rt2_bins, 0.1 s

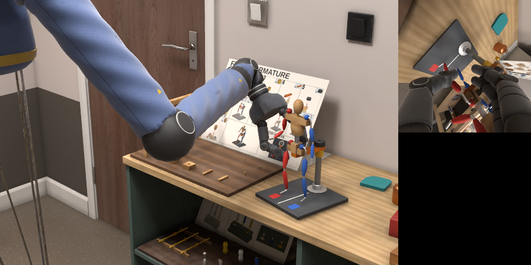R 783 -417 134, 13 -62 -77, 62 -55 55, 28, tips 0 -26 176, 15 24 178, -15 26 179. Base. Camera -439 -1601 825, 56 75 -35, 80 -61 -1

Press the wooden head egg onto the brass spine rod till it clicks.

0 128 128 128 128 128 128 209 128 128 128 128 128 128 128 128 128 128 128 128
